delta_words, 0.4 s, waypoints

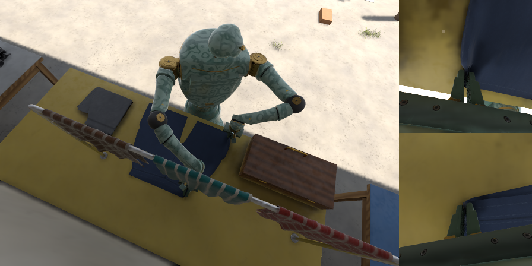R -8 1052 89, -21 82 -53, -93 0 38, 6. L 262 1054 440, 0 100 -1, -93 1 38, 7. Base. Camera 1073, 6 92 40, 100 -6 0

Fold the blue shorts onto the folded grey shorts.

R left 6 up 28 tipaway 0 close 6 L left 11 up 38 away 1 tipaway 0 close 5 B500500500
